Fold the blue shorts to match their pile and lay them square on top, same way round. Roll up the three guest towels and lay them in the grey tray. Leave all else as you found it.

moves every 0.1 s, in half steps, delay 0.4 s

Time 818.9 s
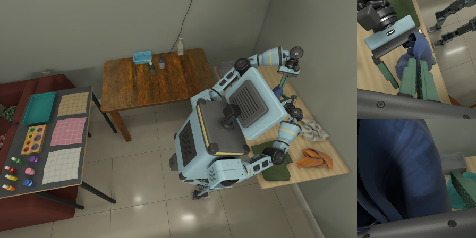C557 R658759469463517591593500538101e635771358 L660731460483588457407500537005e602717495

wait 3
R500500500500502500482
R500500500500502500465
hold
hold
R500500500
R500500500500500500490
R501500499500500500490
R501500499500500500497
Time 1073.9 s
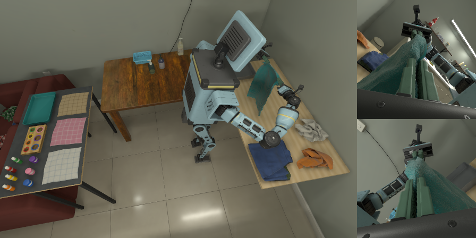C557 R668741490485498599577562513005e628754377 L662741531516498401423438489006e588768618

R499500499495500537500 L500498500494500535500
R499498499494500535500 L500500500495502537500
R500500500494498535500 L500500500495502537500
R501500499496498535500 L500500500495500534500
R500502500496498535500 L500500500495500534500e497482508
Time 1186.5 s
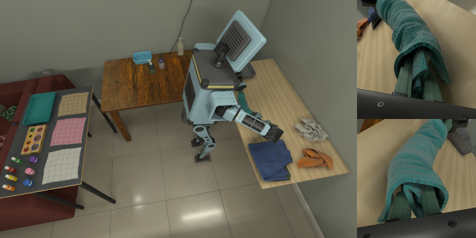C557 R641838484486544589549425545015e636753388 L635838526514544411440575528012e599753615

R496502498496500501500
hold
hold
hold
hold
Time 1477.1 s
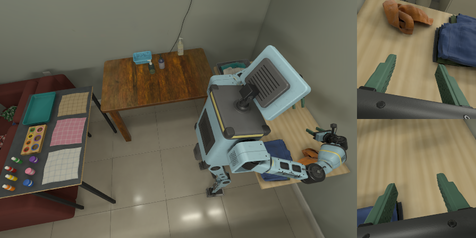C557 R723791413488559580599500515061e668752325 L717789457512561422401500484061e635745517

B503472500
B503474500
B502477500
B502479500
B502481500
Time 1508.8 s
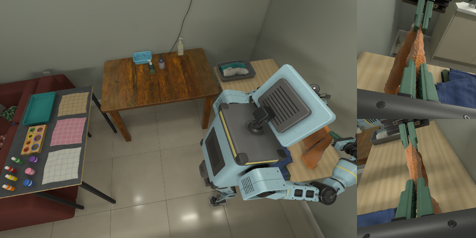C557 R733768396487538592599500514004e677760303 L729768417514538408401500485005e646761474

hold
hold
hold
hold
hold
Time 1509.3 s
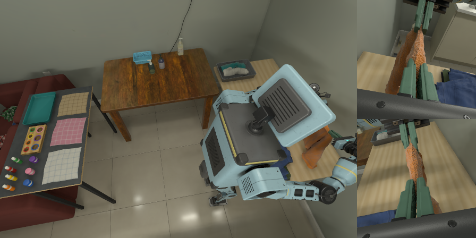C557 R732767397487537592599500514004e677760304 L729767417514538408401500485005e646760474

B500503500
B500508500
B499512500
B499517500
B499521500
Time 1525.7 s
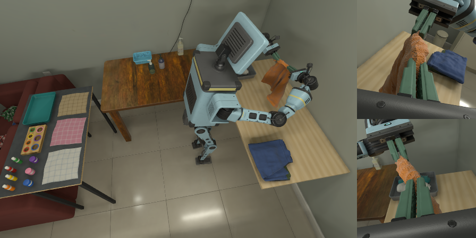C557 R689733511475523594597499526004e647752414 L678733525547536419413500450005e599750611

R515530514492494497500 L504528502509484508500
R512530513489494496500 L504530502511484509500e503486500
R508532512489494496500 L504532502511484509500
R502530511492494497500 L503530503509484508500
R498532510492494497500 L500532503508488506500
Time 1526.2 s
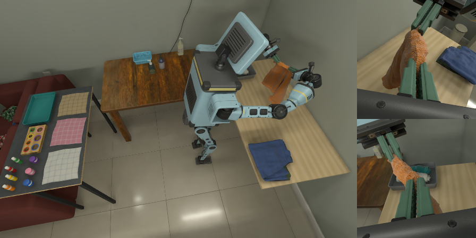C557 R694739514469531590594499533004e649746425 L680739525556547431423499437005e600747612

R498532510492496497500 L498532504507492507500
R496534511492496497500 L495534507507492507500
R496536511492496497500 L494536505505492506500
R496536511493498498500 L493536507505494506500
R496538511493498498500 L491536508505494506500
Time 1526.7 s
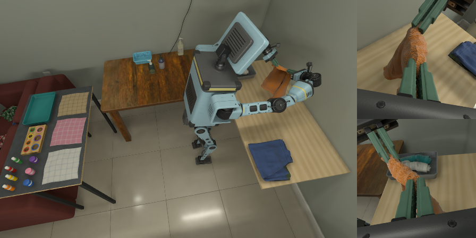C557 R695748517465539585592499538004e648742433 L681748526560557444432500427005e601745611

R495538510493496495500 L492538509505494506500
R492536509493496495500 L492538509504494507500
R491536511493498498500 L491536508504494507500
R491536511493498498500 L490536506505494506500
R491534508495498497500 L491534508504494504500
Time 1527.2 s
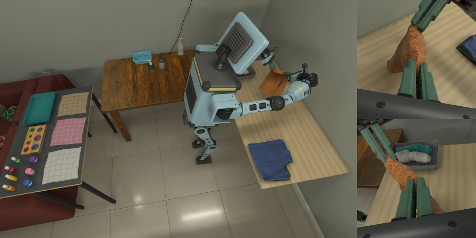C557 R694758520464546581591500541004e648744437 L679757528560564451437500423005e600747611

R491532508496498498500 L491532508504494504500
R491532508496498498500 L491532508504496504500
R491528508496498498500 L491528508504496504500
R494516502 L495516507
R497504500
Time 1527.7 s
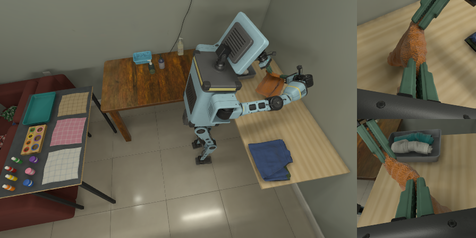C557 R692768523464552577590499543004e647747439 L677767530558569457441499419005e599749612

hold
hold
hold
hold
hold
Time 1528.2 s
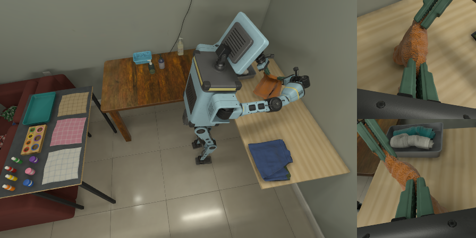C557 R690773524464554576590499544004e647750439 L675773531557571460443500418005e598751613

hold
hold
hold
hold
hold
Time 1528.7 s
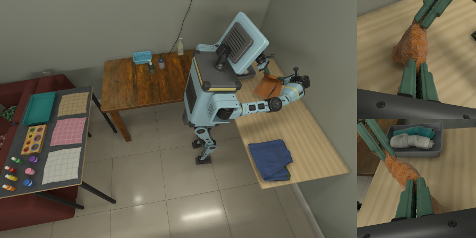C557 R690773524464554576590499544004e647750439 L675773531557572460443500418005e598751613

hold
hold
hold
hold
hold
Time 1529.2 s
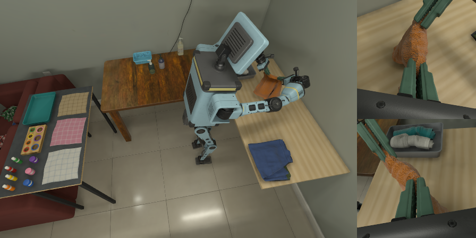C557 R690773524464554576590499544004e647750439 L675773531557572460443500418005e598751613

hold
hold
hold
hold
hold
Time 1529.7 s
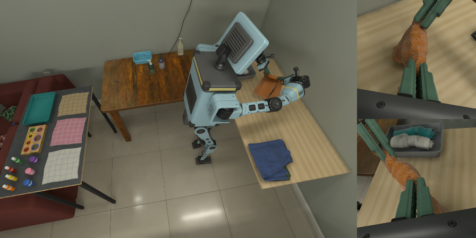C557 R690773524464554576590499544004e647750439 L675773531557572460443500418005e598751613

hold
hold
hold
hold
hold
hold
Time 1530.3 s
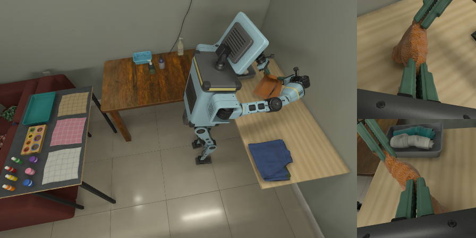C557 R690773524464554576590499544004e647750439 L675773531557572460443500418005e598751613

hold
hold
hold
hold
R497508497499498499500 L498510494501498501500e501496499
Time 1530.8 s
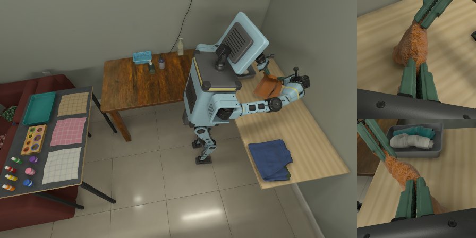C557 R690773524464554576590499544004e647750439 L675773531557572460443500418005e598751613

R495518494497498500500 L495520491
R494524490497498500500 L494522490503498503500
R494526490497498500500 L494524490502498506500
R494524490496498498500 L494524490
R492524488 L494526490503498503500
R491526487496498498500 L491526487504498504500
R491528484 L491526484504498504500
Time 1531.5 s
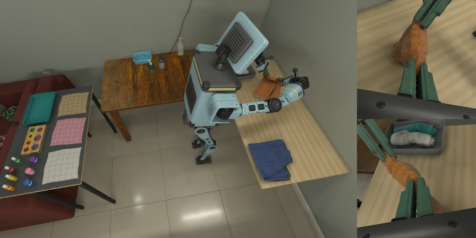C557 R689776523463556574589500545004e646752438 L674777530557573461444500417005e598751612

R493526483497498500500 L492528485503498503500
R491528484 L491528484500498503500
R490528482499500499500 L490526482500498503500
R490528480499500499500 L488528481
R489528478497498500500 L489528478501498501500
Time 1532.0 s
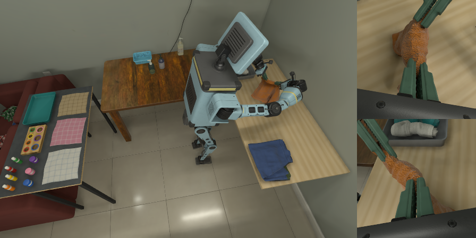C557 R687784519463559572589500546004e646757432 L672784526554576465445500417005e601755609

R489528478497498500500 L489528475
R489528475 L489528475501500501500
R487528474499500499500 L487530474501500501500
R486530472 L488528471501498501500e514512482
R486528472497498500500 L488528471501498501500
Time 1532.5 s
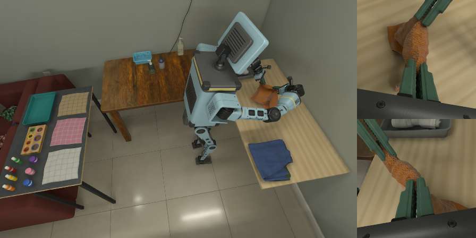C557 R685791514463560571589500546004e645762426 L670791521553578466446499416005e602759607

R488528471497498500500 L488528471501500501500
R488528471 L486530472501500501500
R486530469499498499500 L488530471501498501500
R487530467 L486530469501498501500
R488530468497500500500 L486530469
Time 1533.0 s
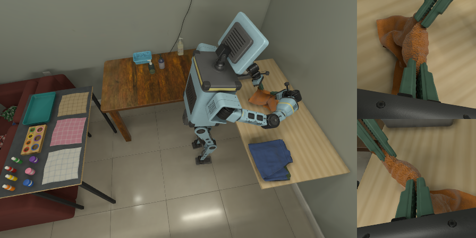C557 R681799507463562570589500547004e643768417 L666799514552579467446500416005e606763602

R486530469497500500500 L486530469501500501500
R485530471496498498500 L488528471501500504500
R486532469 L486530472
R488530471 L486530472501498501500
R488530471499500499500 L486530472
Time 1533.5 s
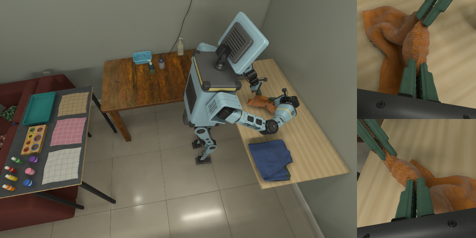C557 R678808498463563569588500547004e640772409 L663808505551580468447500415005e608769595

R487528474 L488530471
R487530474497500500500 L489530472e507514478
R487528474 L487528474501500501500e507512478
R489528472497498500500 L487528474
R487528474 L487528474
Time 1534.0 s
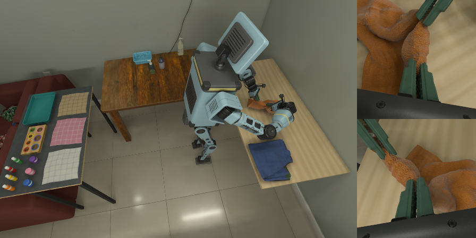C557 R674816490464565567588500548004e637776401 L659816497549581469447500415005e610775588

R487528474499500499500 L489528475
R489526475497500497500 L487526477
R490526477 L489524475
R489526478497500500500 L490524477501500501500
R490526477 L489524478
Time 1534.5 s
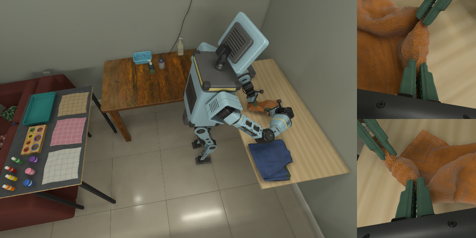C557 R671824483464566566588500548004e633779395 L656824490549582469447500415005e611780582

R490522477 L490524480
R489522478 L490524480
R490520480499500499500 L490520480
R493520480 L491520481
R493520483497498500500 L491520481501500501500
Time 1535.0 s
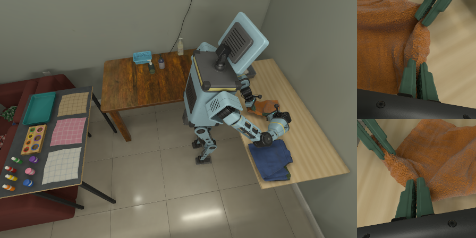C557 R668831476465568565588500547004e629781390 L653831483548582470447500415005e611784576

R491518484 L491518484
R493516483 L492516485
R494516484499500499500 L494516487
R496510493 L496510490
L499502496
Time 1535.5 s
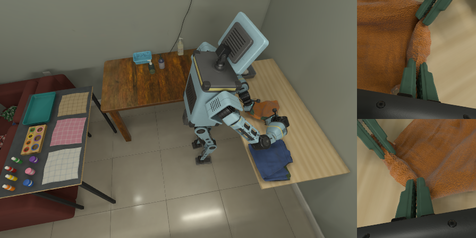C557 R665837471465569564588500548004e626783387 L650837478548583470447500415005e610788570

R500500500
hold
R500500500500500500513 L500500500499500501512
hold
hold
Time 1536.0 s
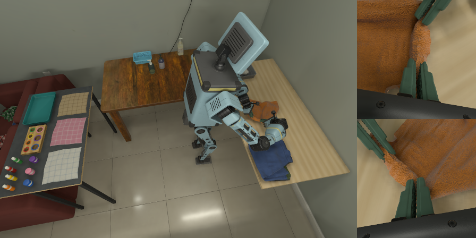C557 R664840468466570563588500548004e625783385 L649840475548583470447500415005e609790567

hold
R500500500500500500514 L500500500501498499514
hold
L500500500500500500500
hold
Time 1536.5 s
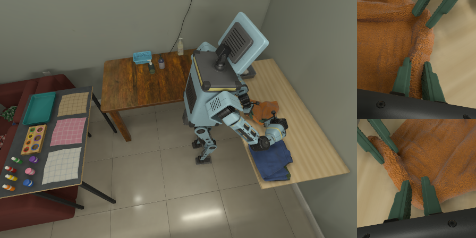C557 R664840468466570563588500548017e625783385 L649840475547583470447499415017e609790567

R500500500500500500511 L500498500500500500511
hold
R499498499 L499498501
R502488493500502500500 L494490502500502500500e507490507
R504480489500502500504 L491480505500504500505
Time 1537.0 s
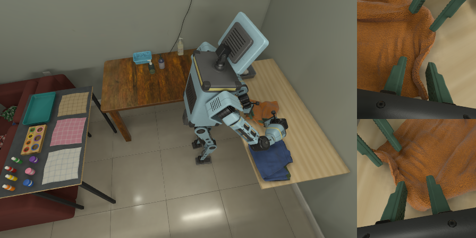C557 R664840468466570563588500548037e625783385 L649840475548583470447500415037e609791567

R505474485500502500500 L488476508
R502474485500504500503 L488474508500504500500
R502474487 L490476509
R502478490501504501500 L492478512499504501504
R502484496501506501500 L495482515499510501500
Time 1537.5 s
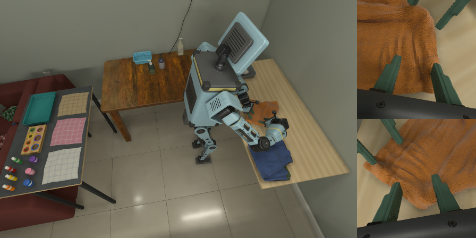C557 R664837466467570563588500547046e624782383 L647837476547583470446500416047e610789568

R499488499500510500503 L497484518499516499500
R497490500500512500500 L497484521497518497500
R496490501501512501500 L497486524496520498503
R493492501501514501500 L501486528496522498500
R489492502501514499503 L502486533497522497500
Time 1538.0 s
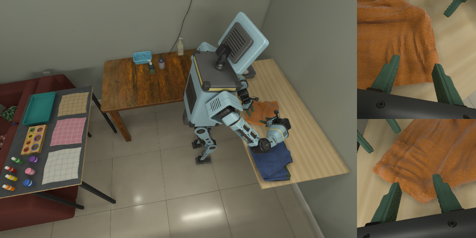C557 R665831463470569565591500542052e623780379 L645831479545583466440499420051e610786573

R486492502501514499500 L503488537497524497500
R484492500501514501500 L505490539495524497503
R482494500501516501500 L506490540495524497500e487458552
R480494502503516500503 L505490541496524498500
R480496502503514500500 L506492543496524498500
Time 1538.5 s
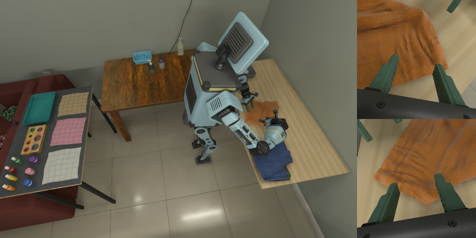C557 R663829464478569569595500530055e620779374 L645827487539580455425499433054e609780586

R480496502500514500500 L507494542496526498503
R480498502500516500500 L509494540496526496500
R483498502503516500503 L509496537496526496500
R484500503503516500500 L509498535496526498500
R486500505500514500500e490490485 L509498532494524500500
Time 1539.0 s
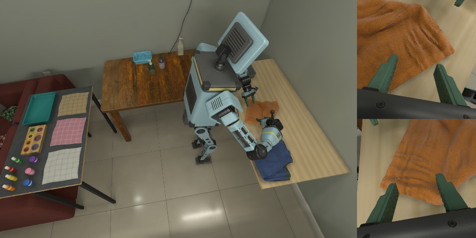C557 R658827464488568573599500516058e614777367 L646824498529577443412498453060e605769600

R487500506500514500500 L507502529494524500500
R487500506503514500500 L510504529494524500503
R485502508503514500500 L511504528493524501500
R487504509501514499503 L510506526493526501503
R488504511501514499500 L511508525494524500500
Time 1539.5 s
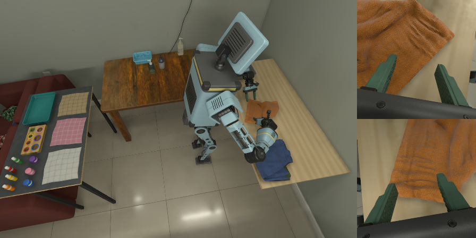C557 R653827465499567574600500501061e609776362 L649823508517573434403499475060e602760607

R488506511500514500500 L513508523494524500500
R488506511500514500500 L511508522494522500500
R488506511503512500500 L511510522494522500500
R488506511503512500500 L513510521494520500500
R489506512500512500500 L512512519494518500503
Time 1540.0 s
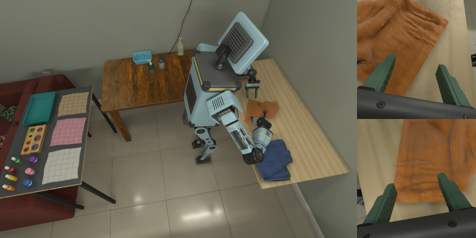C557 R649827467509566575599500487064e606776360 L652825515501569428400498497063e600763608

R489506512500510500500 L513514518494518500500
R491508511501510499500 L513514518496518501500
R491508511501510499500 L513512515496518501500
R491508511500510500503e493516507 L513512515497516500500
R492506509500510500500 L512512513497514500500
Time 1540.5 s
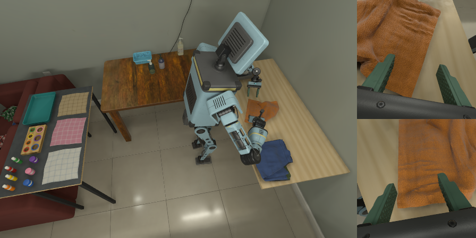C557 R646829470518565574597500476064e604779361 L655828521487565425401499517066e601768604

R495506510500508500500 L511510512497512500500
R497504505
L501502501500502500500
hold
hold
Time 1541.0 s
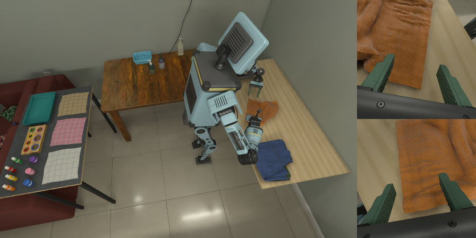C557 R644831473525565572594500467067e601784362 L659831525475562425405499532066e606771597

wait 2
R499506501501500499500 L500504497
R494512502 L498510494
R491514505503500500500 L494514490
R493516504 L494514490
R494518505501500499500 L494516490
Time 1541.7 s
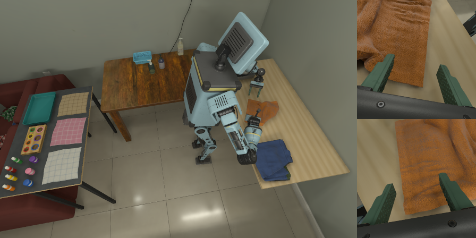C557 R643831474526565572594500466067e600785363 L659832526473561426406500534066e607771595

R493520507 L494518490
R495520507503500500500 L495518488
R497520505 L495518488
R497520508501500499500 L494520490501502499500
R497522508503500497500 L494520490
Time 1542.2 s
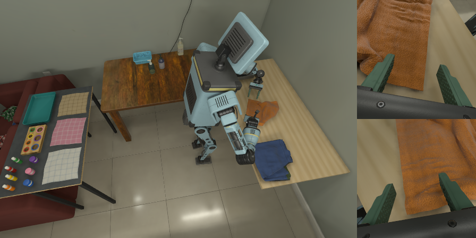C557 R642835475526563573594500466067e598788364 L658835524473561426406500534066e607773594

R499520508 L496520490
R501520507 L498520491
R504518507 L498518494
R504516507 L496516493
R502514506 L498516494
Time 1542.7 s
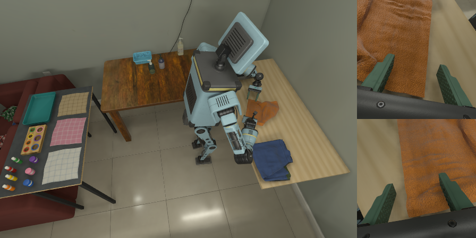C557 R640841477527561574594500466067e596791366 L656840520473562426406500534066e607776592

R502512506 L499514496
R503508503 L500508497
Le503494500
hold
hold
